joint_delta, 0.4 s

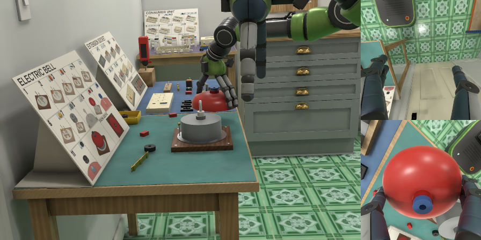R joints 25 -3 90 -18 -50 -152, 455 -425 893, 0 0 -100, -69 72 0, 126, tips 0 -78 143, 12 81 142, -12 80 143. L joints 0 -4 128 -43 -110 -120, 411 289 1115, 0 1 -100, 17 98 1, 126, tips 0 75 145, 12 -74 147, -12 -74 147. Torso joints 809. Base. Camera 479 930 1255, 6 -95 -30, -100 -5 -6

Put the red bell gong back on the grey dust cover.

R362486623438347606500t500550508i500457510m500458510 L500500499500501500500
